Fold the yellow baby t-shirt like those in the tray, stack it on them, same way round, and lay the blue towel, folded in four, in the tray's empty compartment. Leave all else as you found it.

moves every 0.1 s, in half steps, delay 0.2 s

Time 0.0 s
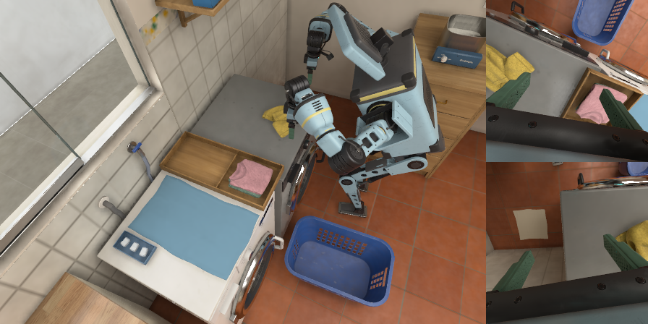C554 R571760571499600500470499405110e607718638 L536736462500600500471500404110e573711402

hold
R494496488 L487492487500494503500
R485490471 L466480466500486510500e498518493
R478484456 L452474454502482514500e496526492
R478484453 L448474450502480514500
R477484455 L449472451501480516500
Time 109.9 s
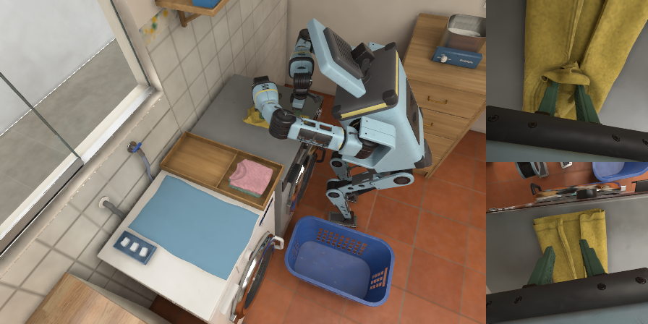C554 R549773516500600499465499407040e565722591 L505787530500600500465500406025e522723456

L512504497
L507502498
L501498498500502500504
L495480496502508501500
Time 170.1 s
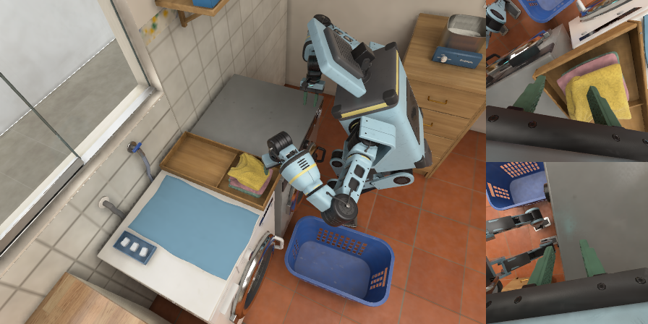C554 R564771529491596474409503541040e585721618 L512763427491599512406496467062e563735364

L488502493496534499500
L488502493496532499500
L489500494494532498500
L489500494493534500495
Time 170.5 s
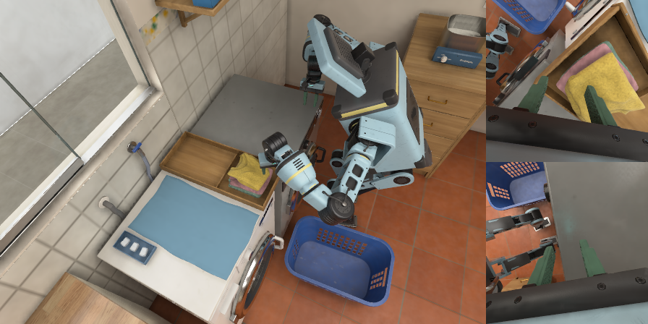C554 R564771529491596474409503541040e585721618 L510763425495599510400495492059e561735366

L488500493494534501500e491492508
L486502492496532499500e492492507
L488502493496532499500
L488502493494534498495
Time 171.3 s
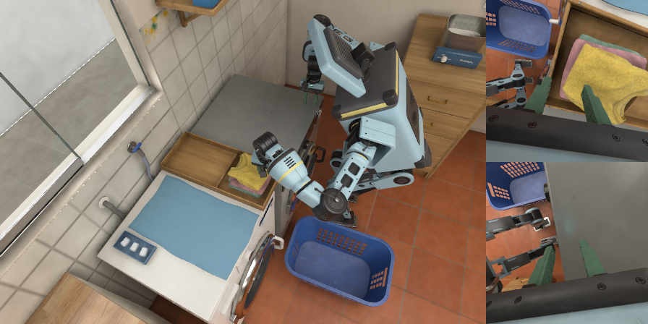C554 R563771529491596474409503541040e585721618 L504763422500600502411499545046e555733369

L488510493496520499500
L488518493
L488524493500502500500
L488524493
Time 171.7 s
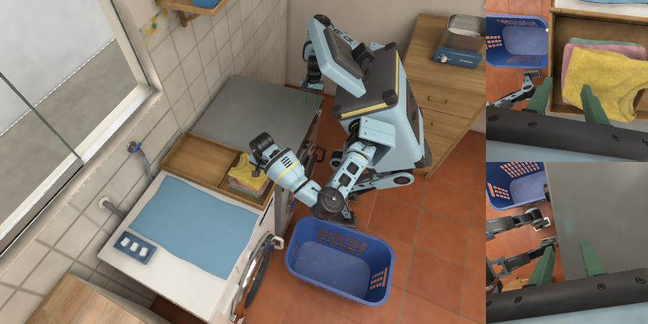C554 R564771529491596474409503541040e585721618 L502765421501600500418501558046e553733370

L492514494
L498504499
hold
hold
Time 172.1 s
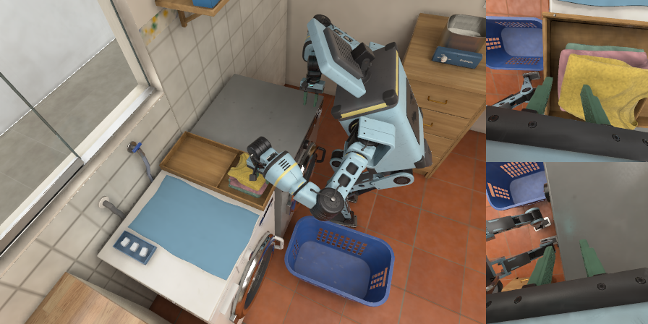C554 R563771529491596474409503541040e585721618 L499768420501600500419501558046e554734370

L497514500
L496528502499498502500
L495534504
L495532504
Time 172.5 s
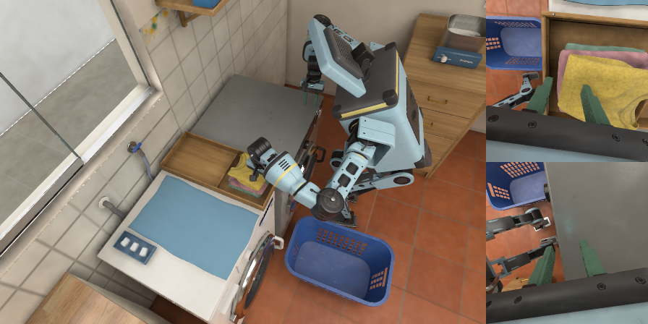C554 R564771529491596474409503541040e585721618 L499772420501600500418501558046e554735370

L498524503502500501500
L500512500
L500508497
L498510499
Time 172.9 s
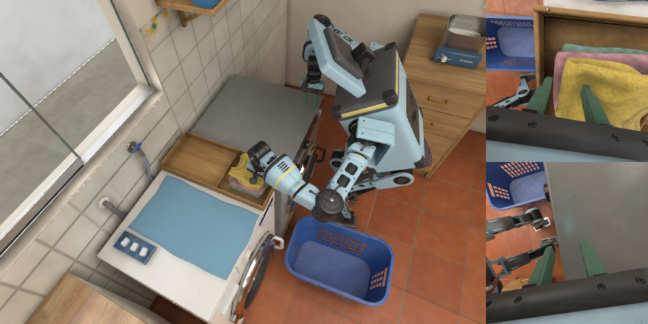C554 R564771529491596474409503541040e585721618 L498776421500600500418500558045e554736370

L500510500
hold
hold
hold
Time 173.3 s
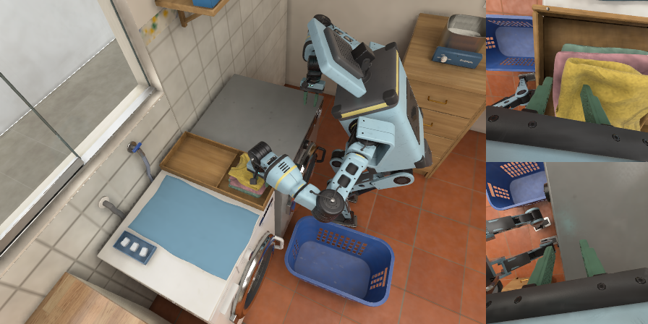C554 R564771529491596474409503541040e585721618 L498776421499600500418499558045e554736370

L498508499500500497491
hold
hold
hold
hold
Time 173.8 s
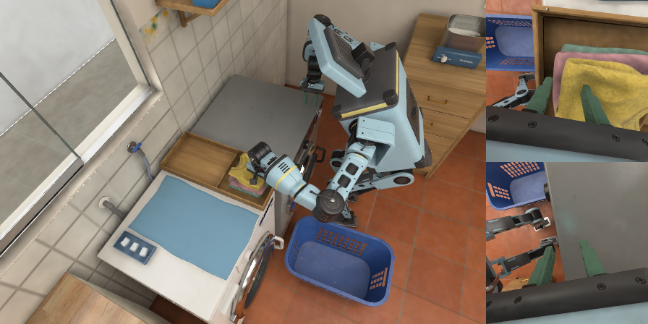C554 R564771529491596474409503541040e585721618 L498776421499600501418499558045e554737370

hold
L502508497497500498491
L501508498
L501508498498500496497
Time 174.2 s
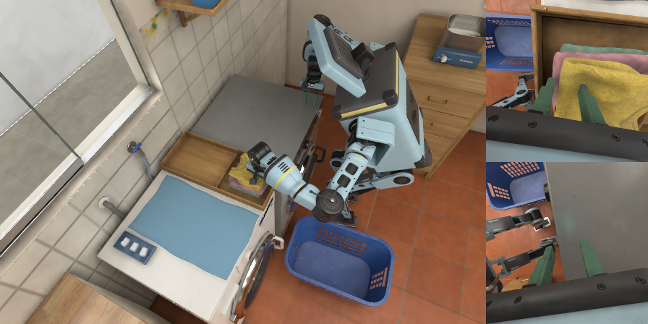C554 R564771529491596474409503541040e585721618 L498777421499600501418498558028e554737370

hold
L502508497500500497490
L502508497498500499490
hold
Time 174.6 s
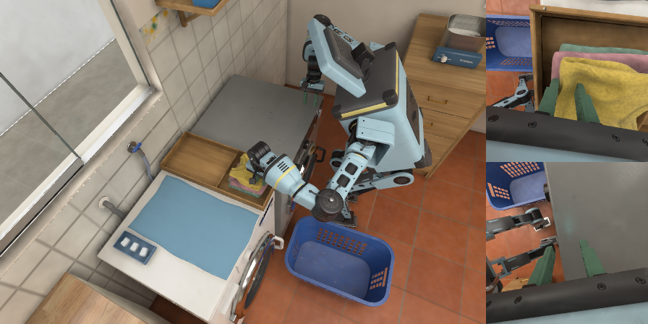C554 R564771529491596474409503541040e585721618 L498776421499600501418499558019e554736370

hold
L502508497500500497491
L502508497500500497491
hold
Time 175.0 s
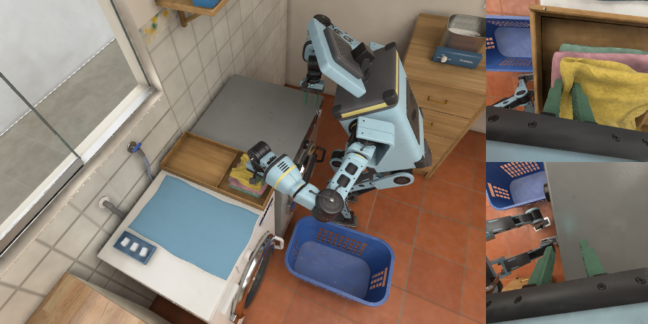C554 R564771529491596474409503541040e585721618 L498777421498600500418499558017e554736370

L501508498
hold
hold
hold
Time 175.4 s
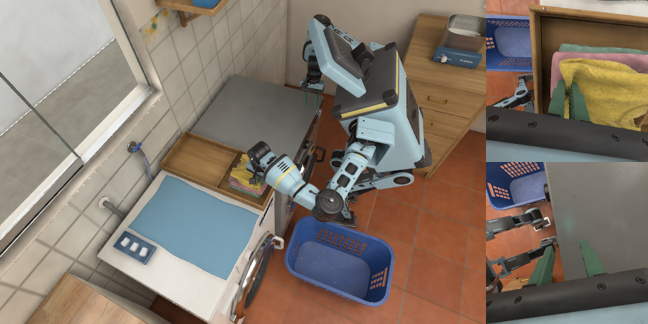C554 R564771529491596474409503541040e585721618 L498777421499600500418499558008e554736370

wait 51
L501494498
L500480500e492490504
L499472502e492488507
L498468503e494488508
L496468502e491490508
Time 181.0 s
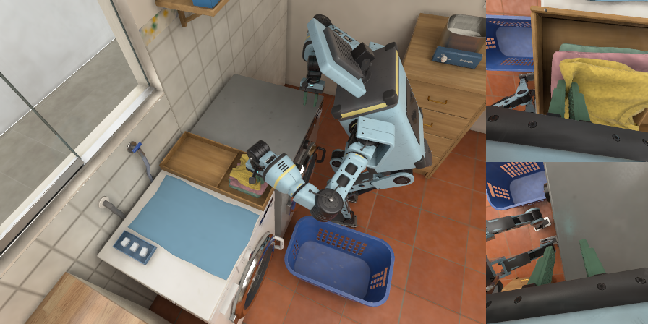C554 R563771529491596474409503541040e585721618 L498775421499600500418499558007e553736370

L497470500e492492507
L500482500e494496505
Le499498502
hold
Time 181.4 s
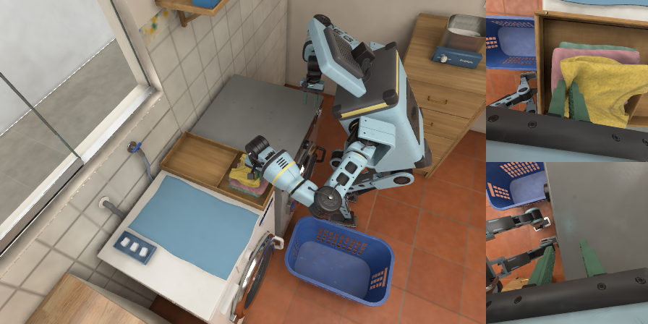C554 R564771529492596474409503541040e585721618 L497768421500600500418500558007e552734372

hold
R500498507 L495484506502498501500
R500498513503498500500 L490468513503496502500
R501496516 L491462516505496504500
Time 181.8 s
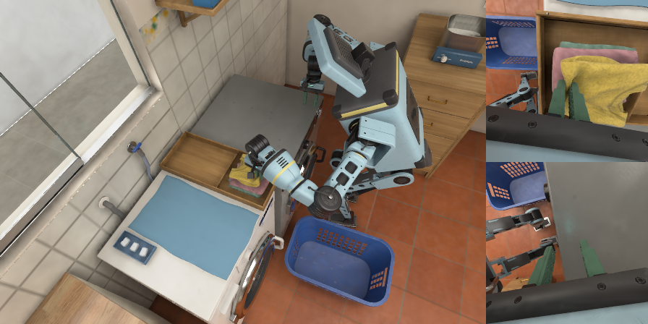C554 R564771529491596474409503541040e585721618 L497767421500600500418500558007e552733372

R499496517503498500500 L491466516506498502500
R499496517504498501500 L491464516506498502500
R501496516 L491464516505496504500
R501496516503498500500 L492464514505496504500
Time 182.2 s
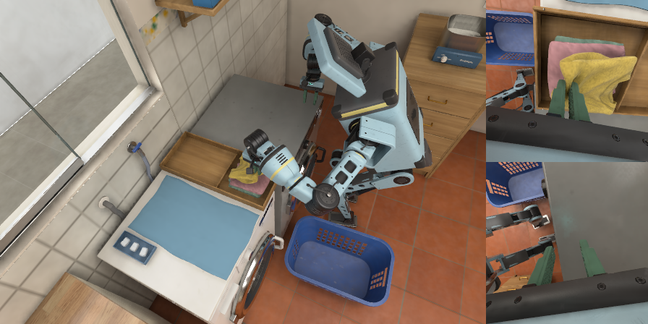C554 R564770533492597476408502540040e587721621 L495759425498600504417496556007e548731375

R501496516504498501500 L492464514505498504500
R501496516504498501500 L491464516505498504500
R501496516 L489464514505496504500e491482511
R499496517503500500500 L491464516506496502500e490480513
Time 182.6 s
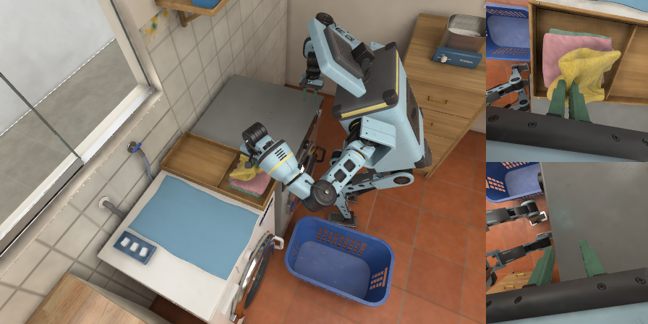C554 R564769536492597478408501539040e589720622 L493752428495600507416492554007e547729376

R499496517504498501500 L494466518506496502500
R499496517503498500500 L503474525
R500494520 L513482535502496501500
R499494524 L521484541503496500500
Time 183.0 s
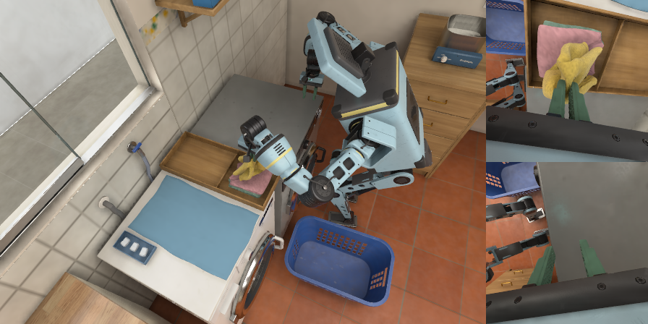C554 R564768539492598480407500538040e591720623 L491744431493599511415488551007e545726379

R501492526500500500503 L523484543504496498500
R499492524 L521484541503496500500
R499492524 L521484541503496500500
R499494524 L520484543503496500500e491484516
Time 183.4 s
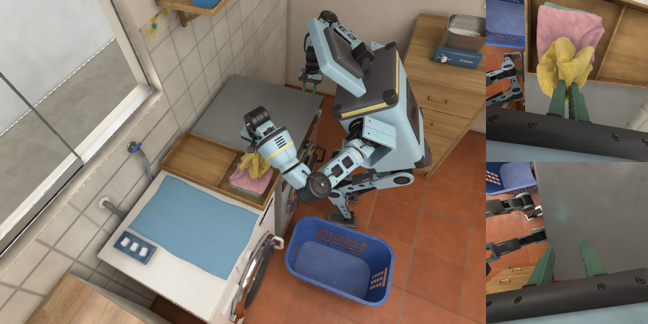C554 R564767544492598481407500538041e595721627 L495740439493599513413487548007e542724382

R499494524 L518486542502496497500e488484519
R500492523 L521486541502496497500e487486520
R499492522 L520486540503494500500e489488517
R497492523500500500503 L521484541503494500500e490482520
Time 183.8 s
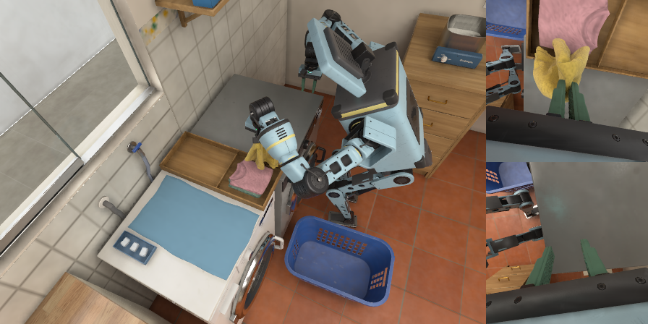C554 R564765550492598481407500538043e600722630 L500737449493599514412487545007e540721385

R499492524 L521486541
R499494517 L527496543501498498500
R497498510 L535504547500498497500
R497498508 L538510546498498496500
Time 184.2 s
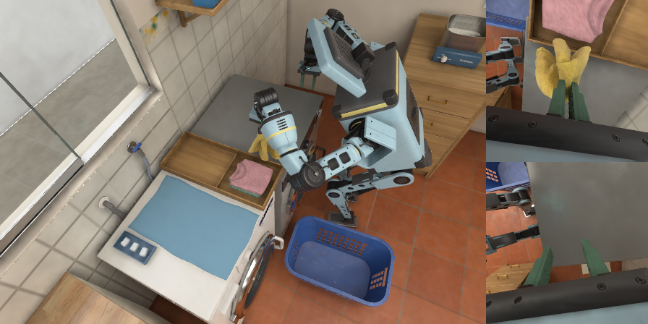C554 R564763555492598481407500538046e604723632 L504734458493599515410487542007e538718390

R498498509 L538510546498498496500
R498498509 L538510546498498496500
R496498509 L539510548498496496500
R496498509 L538510546e490482530
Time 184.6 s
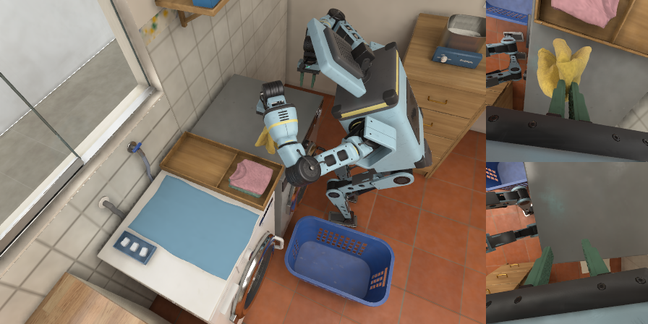C554 R563763557492598481407500538046e606723633 L512735468495599514409489540007e535716395

R498498509 L538510546498498496500
R498496509 L538510546498498496500
R497496508 L539510548498498496500
R497498508 L538510546500498497500
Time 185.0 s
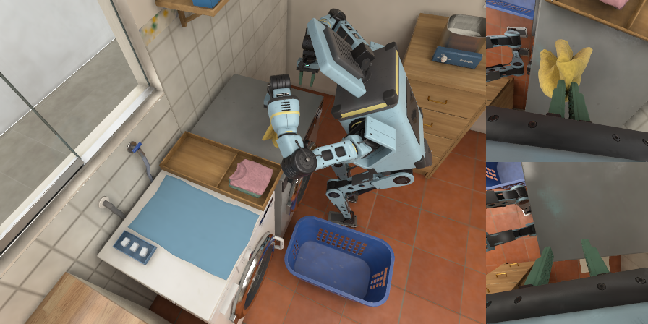C554 R562762559492598481407500538046e607723634 L520738478497599512408492538007e532713401

R497498508e508496503 L538510546500498497500
R498498509e510492503 L538510546498498496500
R497498510e508500503 L538510546498498496500
R496498509e505504504 L538510546498498496500
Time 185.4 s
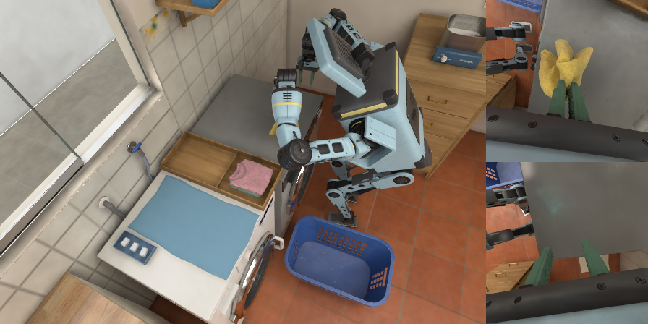C554 R562762561492598481407500538046e608723634 L529740488499599511407495537007e529711410

R497498508 L538510546498498496500
R498498509 L538510546498496496500
R498498509 L536510542e498486546
L522506527e501488528
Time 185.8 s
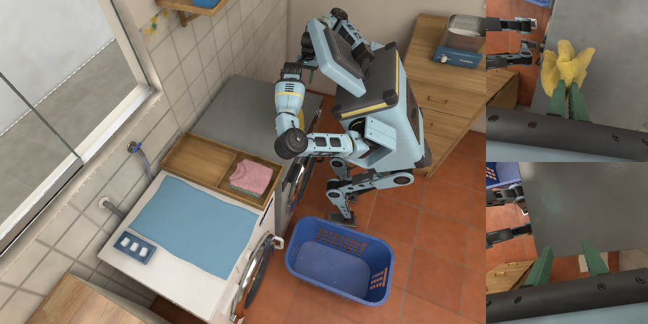C554 R561761563492598481407500538046e609723635 L537742498501600509407498536007e527708420

hold
hold
hold
hold
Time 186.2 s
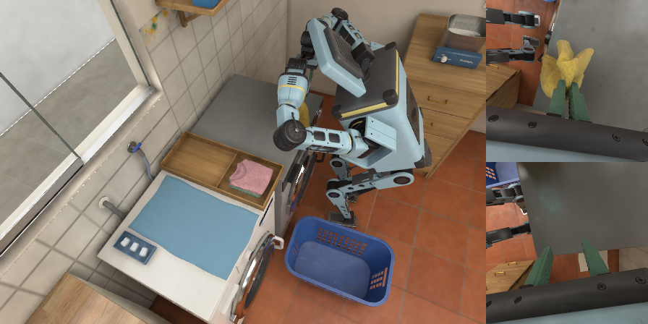C554 R561761564492598481407500538046e610724635 L542744505502600508406499534007e526706427

hold
hold
hold
hold
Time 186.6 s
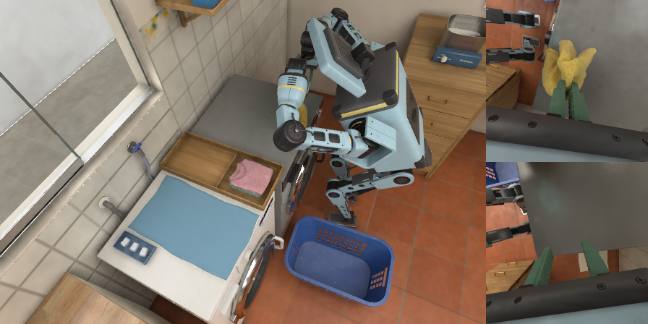C554 R561761564492598481407500538046e610723635 L542743504502600509406499534007e526706427

hold
hold
hold
hold
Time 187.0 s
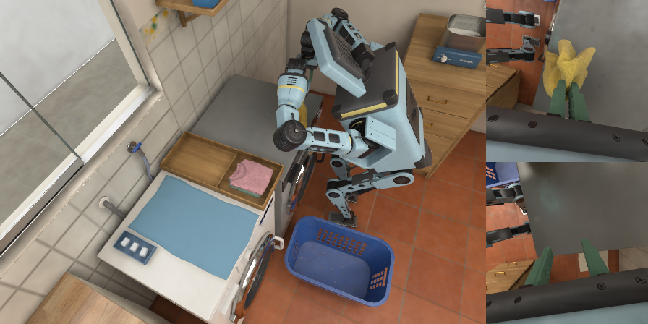C554 R561761564492598481407500538046e610723635 L542743504502600509406499534007e526706427

hold
hold
hold
hold
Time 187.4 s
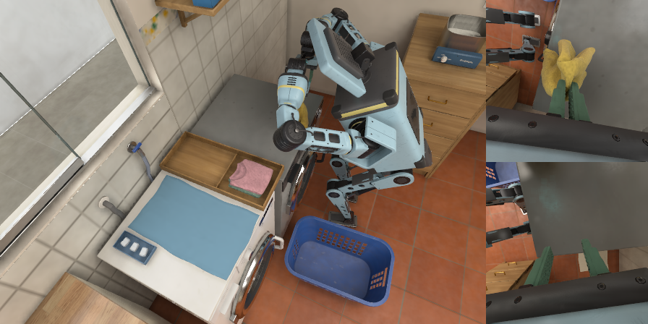C554 R561761564492598481407500538046e610723635 L542743504502600509406499534007e526706427

hold
hold
hold
hold
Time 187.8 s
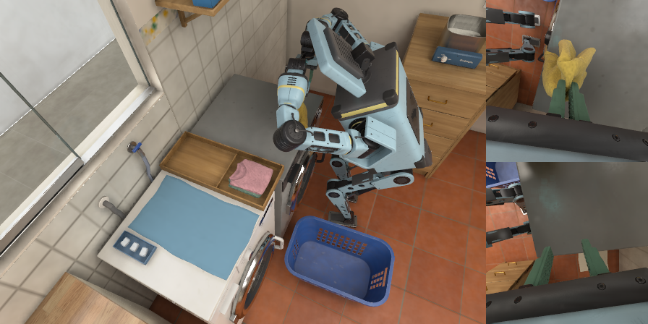C554 R561761564492598481407500538046e610723635 L542743504502600509406499534007e526706427

hold
hold
hold
hold
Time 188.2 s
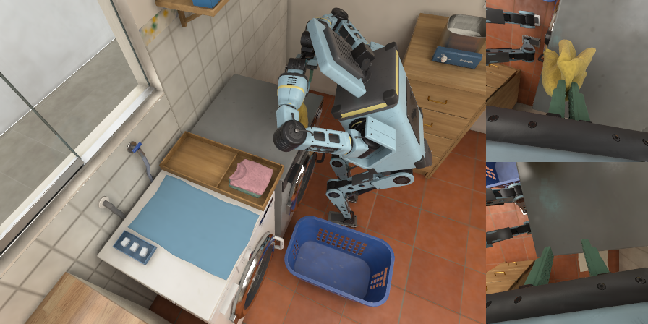C554 R561761564492598481407500538046e610723635 L542743504502600509406499534007e526706427

hold
hold
hold
hold
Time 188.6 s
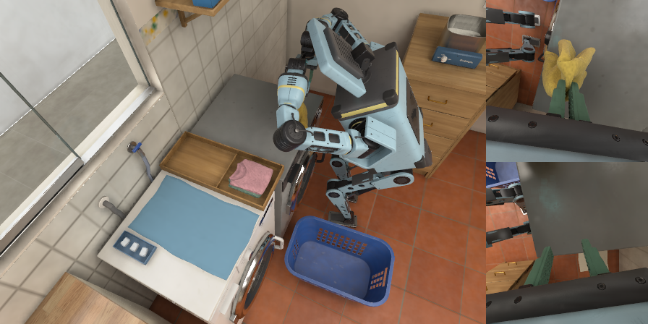C554 R561761564492598481407500538046e610723635 L542743504502600509406499534007e526706427

hold
hold
hold
hold
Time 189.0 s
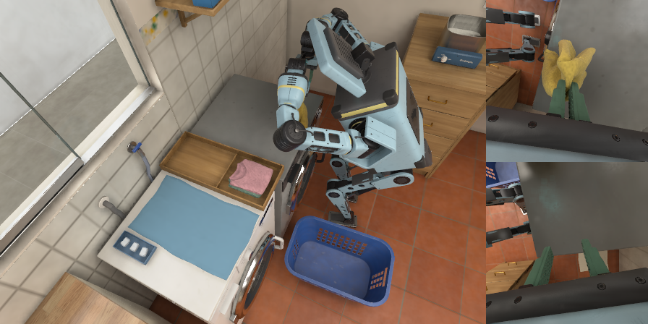C554 R561761564492598481407500538046e610723635 L542743504502600509406499534007e526706427

L493514502498500499500
L484528505497500500500
L478534506497500500500
L479534504
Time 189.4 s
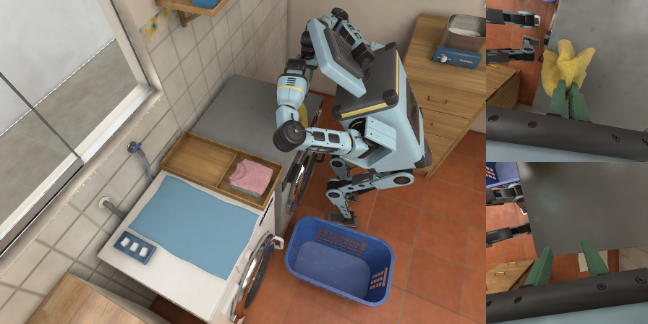C554 R561761564492598481407500538046e610723635 L541745505503600508406500534007e526707427

L478530506
L477526507
L474524511
L474526511
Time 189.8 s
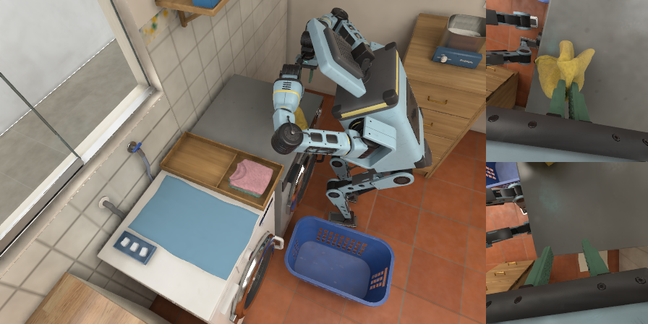C554 R561761564492598481407500538046e610723635 L536752506502600507406500534007e524711428

L476526509
L477524510e497508508
L476524509e497508508
L476524509e496510505
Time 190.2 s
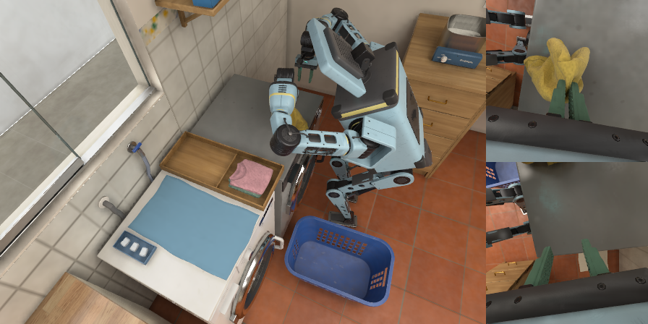C554 R561761564492598481407500538046e610723635 L530759509503600507406500534007e523716429

L474526511
L476526509
L476524509
L476524509
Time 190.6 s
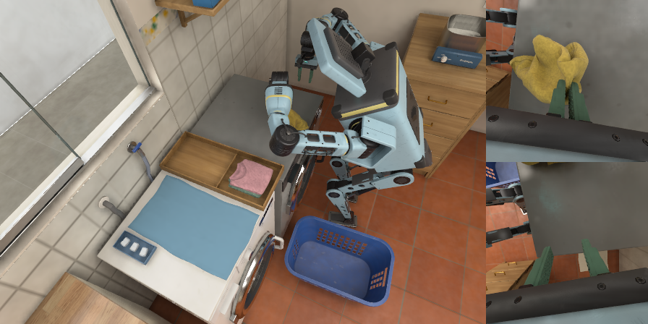C554 R561761564492598481407500538046e610723635 L525763511503600507406500535007e522717431

L474524511
L474524511
L474522511
L476522509
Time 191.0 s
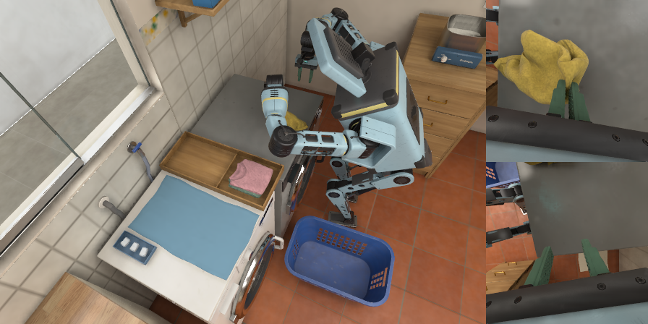C554 R561761564492598481407500538046e610723635 L519769513503600507406500534007e521722433

L476522509499500502500
L474522511
L474524511
L474524511
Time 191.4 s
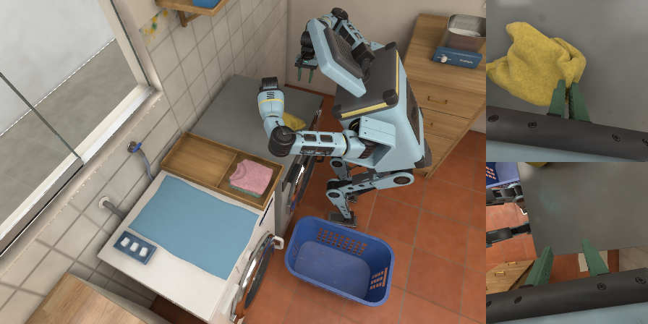C554 R561761564492598481407500538046e610723635 L513774515502600506406500534007e520725436

L476522509
L476522509
L476520509e499508512
L476518509e499506514
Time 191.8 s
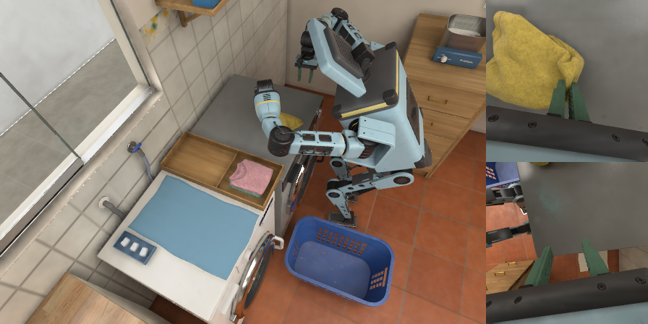C554 R561761564492598481407500538046e610723635 L508779517502600506406500534007e519728439

L474516508e499506514
L474518508e499508514
L474518508
L477516507500500500510
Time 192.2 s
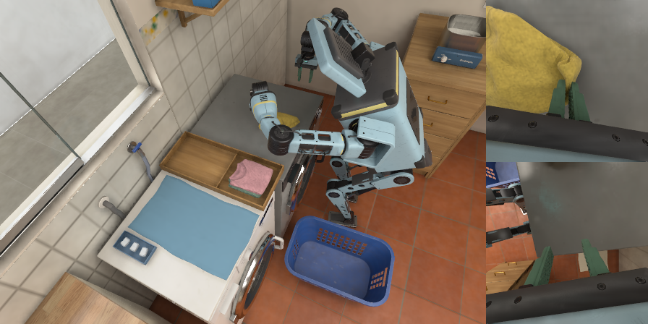C554 R561761564492598481407500538046e610723635 L503783519502600506406500534007e519729441

L486510505
L494504501
hold
L500500500502500501517
